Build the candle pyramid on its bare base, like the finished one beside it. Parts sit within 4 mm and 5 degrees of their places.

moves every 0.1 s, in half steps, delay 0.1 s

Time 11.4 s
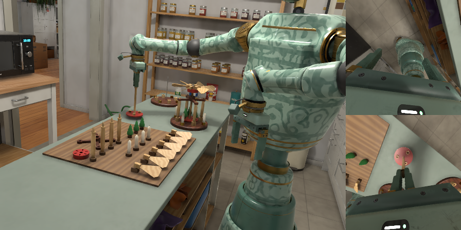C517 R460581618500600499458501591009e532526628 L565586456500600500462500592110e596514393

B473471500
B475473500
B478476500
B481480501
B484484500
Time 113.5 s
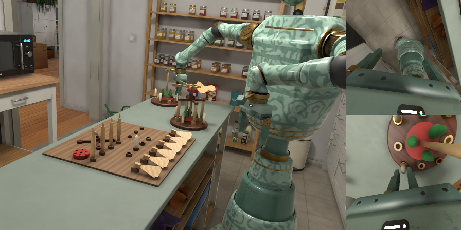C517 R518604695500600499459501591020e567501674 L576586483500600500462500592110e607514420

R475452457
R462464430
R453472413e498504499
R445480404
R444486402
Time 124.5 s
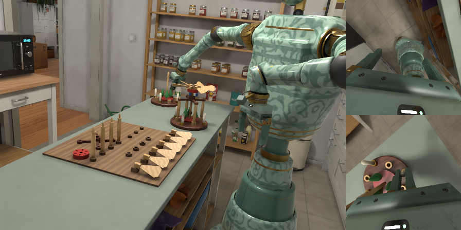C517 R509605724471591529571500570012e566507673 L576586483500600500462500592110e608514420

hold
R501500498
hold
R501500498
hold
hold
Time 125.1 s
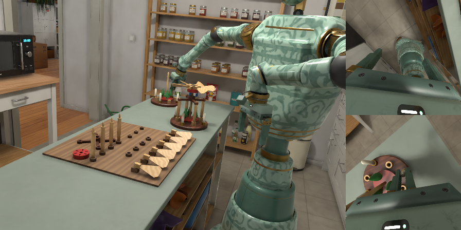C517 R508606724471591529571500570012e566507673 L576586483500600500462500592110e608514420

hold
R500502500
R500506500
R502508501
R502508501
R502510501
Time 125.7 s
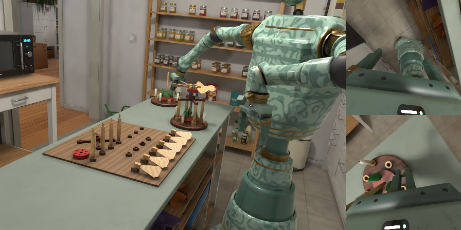C517 R509607724471591529571501570012e566508673 L576586483500600500462500592110e608514420

R500510500
R500510500
R500510500
R500510500
R500508500
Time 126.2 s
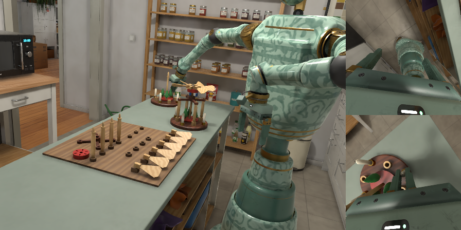C517 R509610724471591529571500570012e564510672 L576586483500600500462500592110e608514420

hold
hold
R500500500498500499508
hold
R500498500
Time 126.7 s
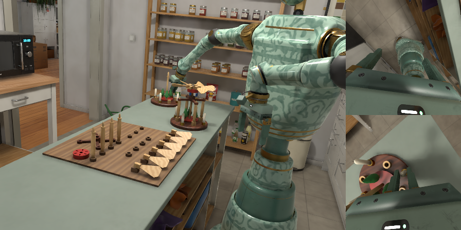C517 R508611724471592528571501570020e563511672 L576586483500600500462500592110e608514420

R502486499
R502472499
R502450501
R503434497
R510420482500496500500
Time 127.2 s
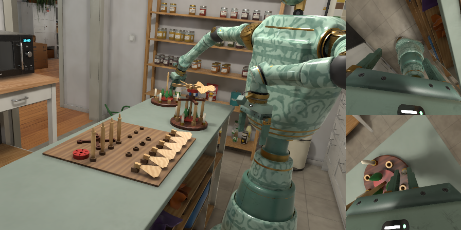C517 R509603724471592528571501570020e566507673 L576586483500600500462500592110e608514420

R517416465500490500500e562430516
R525424451500484500500e566430511
R527440437500478500500e561434504
R520458420500476500500e544444499
R505470406498474499500e531456495
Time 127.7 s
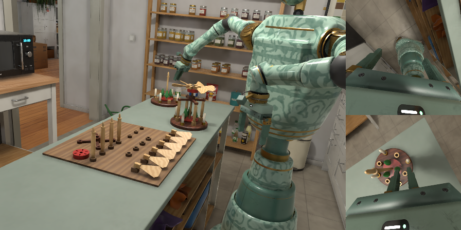C517 R514585713468591525561500579020e581489677 L576586483500600500462500592110e608514420

R492478395498474499500e516468494
R483482389498474499503e506480495
R478486385498476499500e497490497
R474490386498476499500e492498498
R469492386500476500500e485508500
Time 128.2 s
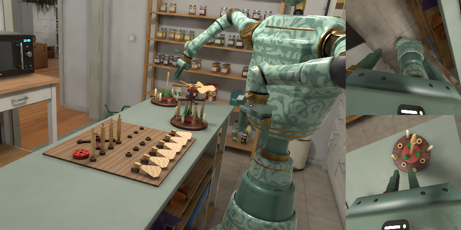C517 R510579685463591517543500590023e585481675 L576586483500600500462500592110e608514420

R467494388500476500500e479518502
R466494390500476500500e474524503
R466494390498478499500
R466494390498478499500
R466494390500478500503
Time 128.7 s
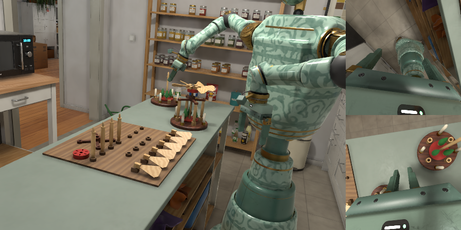C517 R502578656461591509523500597023e580486675 L576586483500600500462500592110e608514420

R464496391500478500500
R464496391500478500500
R464496391498478499500
R464496391500478500500
R464498391500480500500
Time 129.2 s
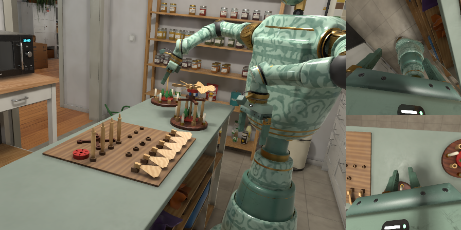C517 R492576628460592501503500600026e566498673 L576586483500600500462500592110e608514420

R464498391500480500503
R464498391499480502500
R462498390499480502500
R462498390500482500500e434556436
R464500391500482500500
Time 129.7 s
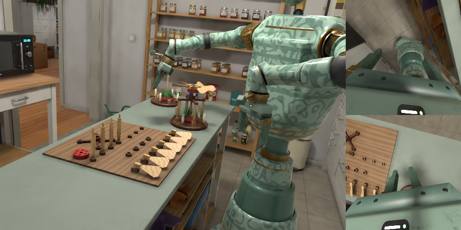C517 R482576600460592494485500599029e550517662 L576586483500600500462500592110e608514420

R463500393499484502500
R465502393500484500500
R463504393500484500500
R463504393499486502500
R463506393499488502500
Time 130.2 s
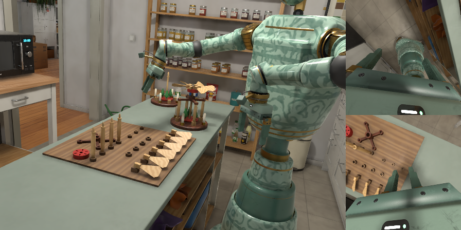C517 R473577571462592489471500596029e534528641 L576586483500600500462500592110e607514420

R463508395499488502500
R462512397500490500500
R460514396499492502500
R460516396498494501500
R461518399498494501500
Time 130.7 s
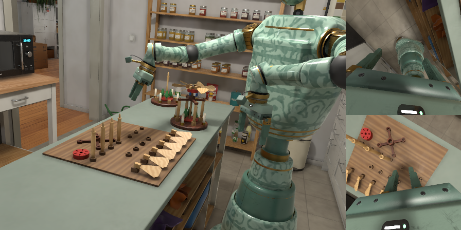C517 R463580544463592485462500593029e525533614 L576586483500600500462500592110e607514420

R464522406499496502500
R468526419499496502500
R477524445
R487520473
R494514492499500502500
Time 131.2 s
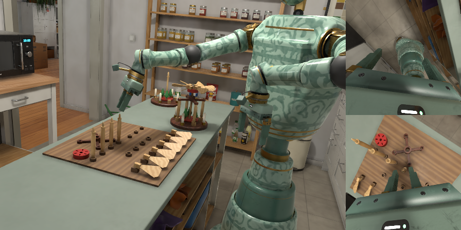C517 R455586523464592484459500591029e524531586 L576587483500600500462500592110e607514420

hold
hold
hold
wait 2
R501498502
R501498504
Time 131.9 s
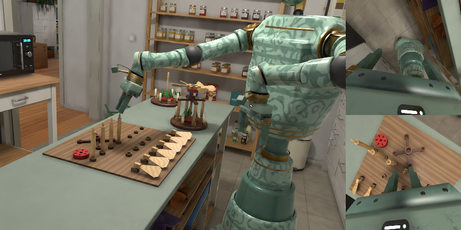C517 R455587523463592484459500591029e525531584 L576586483500600500462500592110e608514420

hold
hold
hold
R502508499
R502518499498498501500
R500530500
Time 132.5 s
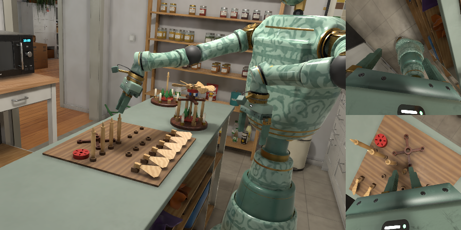C517 R455587523463592484459500591029e525531585 L576586483500600500462500592110e608514420

R499538502
R500540500
R500540500
R502532499
R502524501
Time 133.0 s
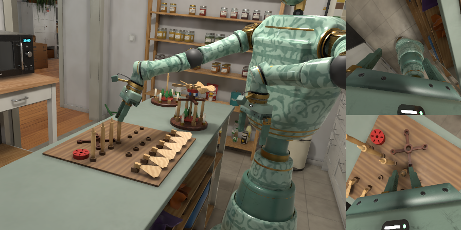C517 R455597523463591482458501591029e527535582 L576586483500600500462500592110e608514420

R500512500
hold
R500500500
hold
R502500501500500500484
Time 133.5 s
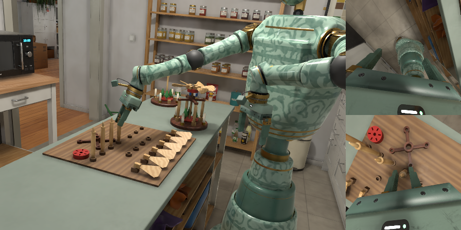C517 R455601523463591482458501591029e528536580 L576586483500600500462500592110e608514420

R502498501
hold
hold
R500492500
R500482500
R501470502
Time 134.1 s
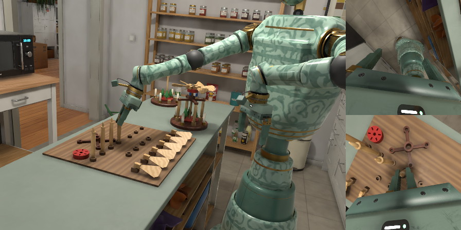C517 R455600523463591483458501591015e528536581 L576586483500600500462500592110e608514420

R503464509500502500500
R507460527500508500500
R512454550498516499500e484496575
R519450575498524499500
R522448592500530500500
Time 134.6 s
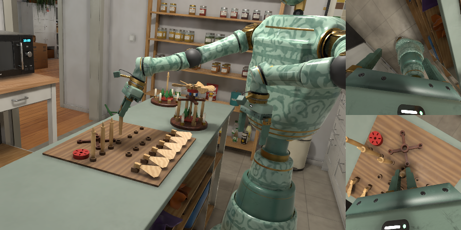C517 R456591528462591484464501593015e525535591 L576587483500600500462500592110e608514420

R525450599501532498500
R526452602501534498500
R527456606501534498500
R526460608501534498500
R527464611501534498500
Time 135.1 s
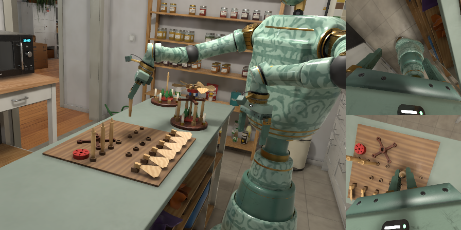C517 R462578553459591495491501600015e525533616 L576586483500600500462500592110e608514420

R527470612501536498500
R526474614501536498500
R526478614501536498500
R526482614501536498500
R526484614500536500500
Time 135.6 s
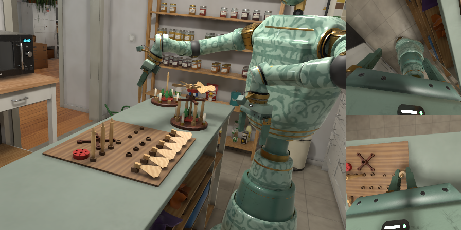C517 R468570582460591508521501598015e531527638 L576586483500600500462500592110e608514420

R526486616500536500500
R526490616502536499500
R526494616501536498500
R524494614501536498500
R524498614500536500500
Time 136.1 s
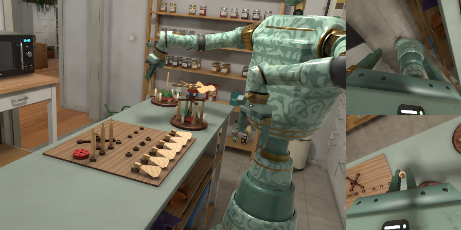C517 R475567611464591520551501586015e542519656 L576586483500600500462500592110e608514420

R522502615502534501500
R520506615500534500500
R518510614500534500500
R518514614500536500500
R516520613501534498500
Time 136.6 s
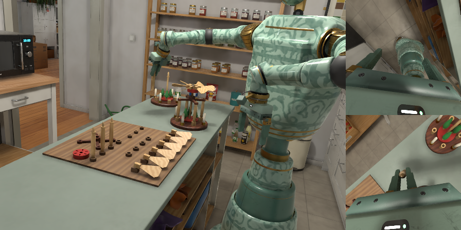C517 R480569641472591530575501566015e554510667 L576586483500600500462500592110e608514420

R512524612501534498500
R511528610502534501500
R508534607502534501500
R506536606500532500500
R504542604500532500500
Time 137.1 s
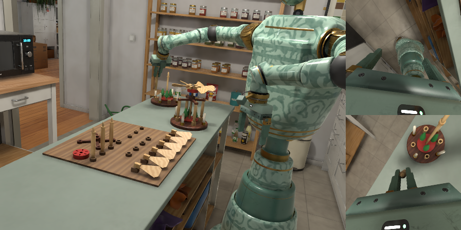C517 R483576670484591537592500540015e559506670 L576586483500600500462500592110e608514420

R504544604502532501500
R504544597502528501500
R502542584499524502500
R502538561499518502500
R502530536502512501500
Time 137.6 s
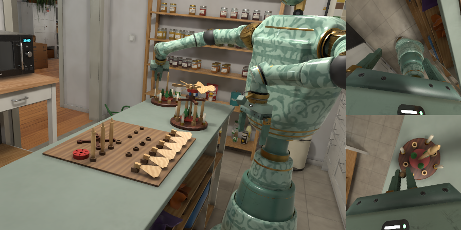C517 R484587696494591540599500514015e556512668 L576586483500600500462500592110e608514420

R501518517
R499508504
R501502498500500500500
R501500498
hold
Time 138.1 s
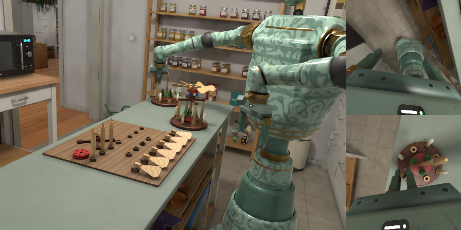C517 R484592701496591541600500509015e553516665 L576586483500600500462500592110e608514420

hold
hold
hold
R499498498
hold
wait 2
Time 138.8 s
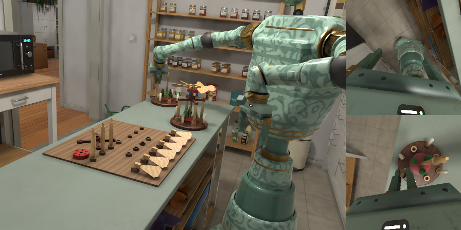C517 R484592701497591541600500509015e553516665 L576586483500600500462500592110e608514420

R501502498
R502504499
R502508501
R501510502
R502512501498500499500
R502510501
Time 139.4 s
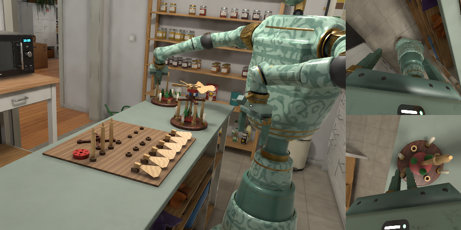C517 R484594701497591541600500508015e553517665 L576586483500600500462500592110e608514420

R500510500
R500510500
R501512498
R501512498
R500510500500500500497
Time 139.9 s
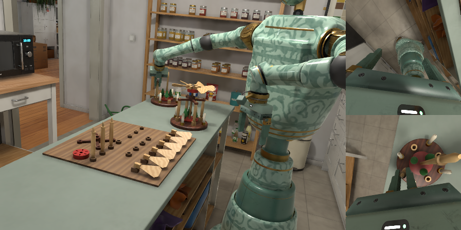C517 R484597701497592540600500508015e552519664 L576586483500600500462500592110e608514420

R500508500
R502506501
hold
hold
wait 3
R500498500500500500508
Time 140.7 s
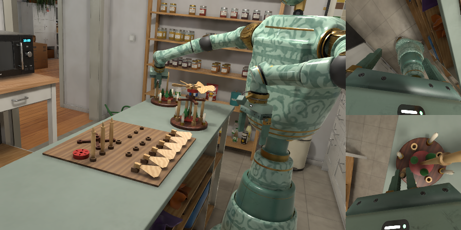C517 R484599701497592540600500508015e551520663 L576586483500600500462500592110e608514420

hold
hold
R500500500
R500494500
R500484500
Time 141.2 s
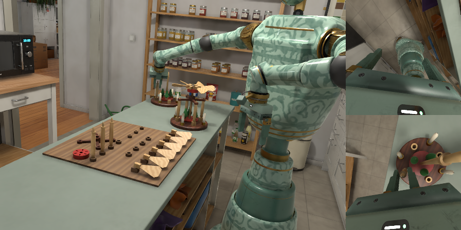C517 R484599701497592540600500508023e551520663 L576586483500600500462500592110e608514420

R502466501
R502448501
R502434499
R502430499
R500440500
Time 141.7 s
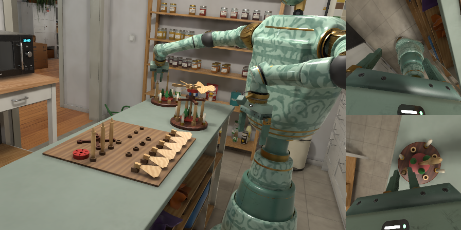C517 R484587701497592540600500509023e554515666 L576586483500600500462500592110e608514420

R500458500
R500476500
hold
R502496501
hold
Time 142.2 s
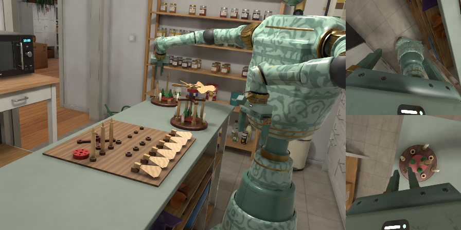C517 R484579701497592540600500509023e556511668 L576586483500600500462500592110e608514420

hold
hold
hold
hold
B501501500
B504504500
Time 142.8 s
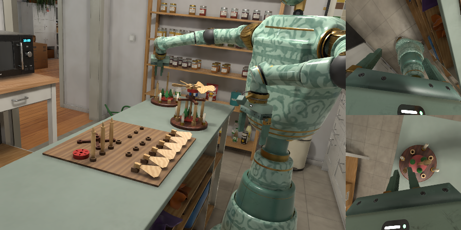C517 R484579701497592540600500509023e556510668 L576586483500600500462500592110e608514420

B507508500
B511511500
B513514500
B516516500
B518519500
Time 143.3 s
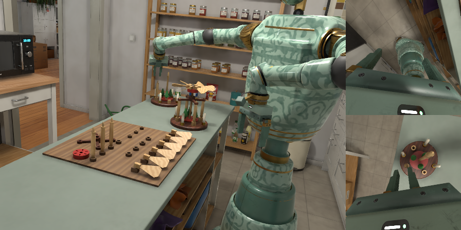C517 R482579695497592540600500509023e554510662 L574586478500600500462500592110e605514415

B521522500
B523525500
B526527500
B528529500
B530530500
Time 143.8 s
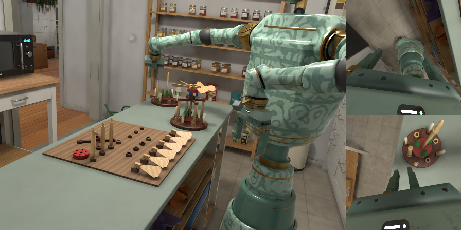C517 R477579680497592540600500509023e548510647 L568586463500600500462500592110e600514400

B531532500
B532534501
B533535501
B534535500
B534536500
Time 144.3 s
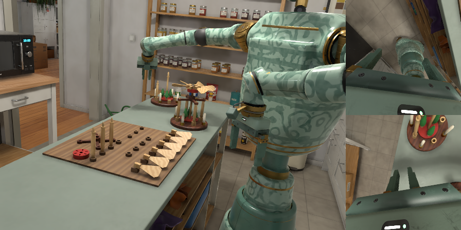C517 R468579658497592540600500509023e539510625 L560586441500600500461500592110e591514378

B534536500
B534536500
B535536500
B534535500
B533534500
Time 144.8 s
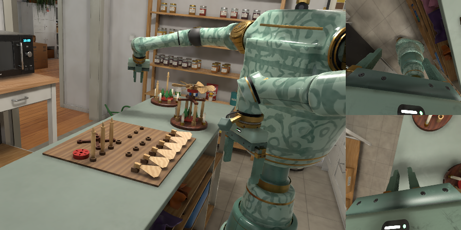C517 R459579634497592540600500509023e530510601 L550586416500600500462500592110e582514353

B532533500
B530532500
B529530500
B527528501
B525526501
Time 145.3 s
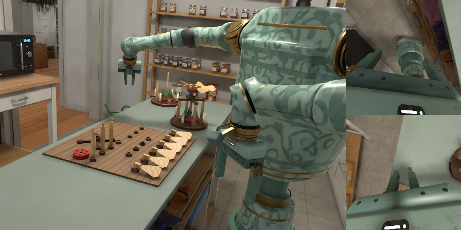C517 R450579612497592540600500509023e522510579 L542586394500600500462500592110e574514332

B523524500
B521522500
B518519500
B515516500
B512512500
